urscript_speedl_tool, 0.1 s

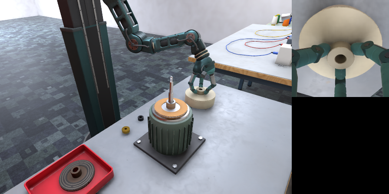R 240 436 749, 0 100 0, -71 0 71, 35, tips 0 -26 152, 23 13 152, -21 12 152. Base. Camera 1224, -2 53 85, 100 5 0

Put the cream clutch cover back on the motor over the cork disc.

speedl(in_tool([0.018, -0.005, -0.179, -0.01, 0.00, 0.05]), a=5)
rq_move(220)
set_thumb([0.000, 0.021, -0.011])
set_index([-0.025, -0.013, -0.014])
set_middle([0.029, -0.021, -0.022])
set_base([0.000, 0.000, 0.00])
